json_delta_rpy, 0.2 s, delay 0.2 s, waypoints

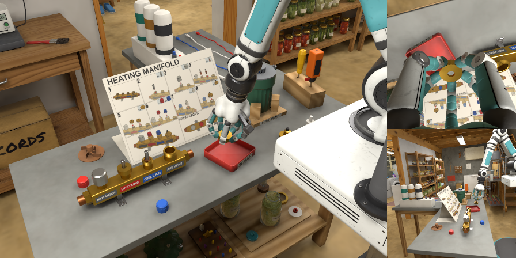R 438 137 148, 21 7 -98, 89 39 22, 34, tips 0 -25 145, 23 -7 145, 14 20 146, -15 21 146, -25 -8 146. Base. Camera -234 643 783, 70 -41 -59, -53 -85 -4

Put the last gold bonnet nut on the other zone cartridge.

{"arm": {"position": {"x": 0.1, "y": -1.1, "z": 0.4}, "rotation": {"roll": 0.1, "pitch": 0.4, "yaw": -0.2}, "grip": 0.12, "thumb": {"thumb_x": -1.0, "thumb_y": 25.9, "thumb_z": -15.9}, "index": {"index_x": -29.2, "index_y": 11.6, "index_z": -20.0}, "middle": {"middle_x": -24.5, "middle_y": -28.9, "middle_z": -26.1}, "ring": {"ring_x": 22.0, "ring_y": -33.0, "ring_z": -28.0}, "little": {"little_x": 38.9, "little_y": 13.2, "little_z": -30.0}}, "base": {"forward": -3.8, "left": 92.9, "turn_left": 0.1}}
